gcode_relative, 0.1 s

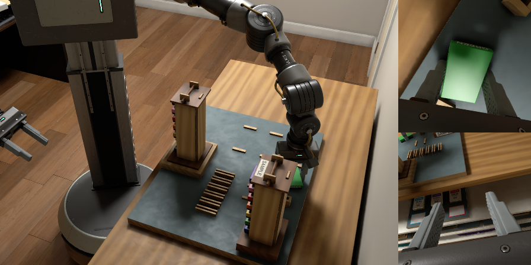R 492 -115 1009, 45 76 -48, 86 -51 0, 56. L 550 586 858, 1 0 -100, -13 -99 -1, 47. Base. Camera 1374 189 1756, -76 11 -64, 15 99 0

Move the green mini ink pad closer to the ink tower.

T2 G91 G1 X-0.2 Y0.2 Z3.1 A0.0 B0.0 C0.0 S40.2
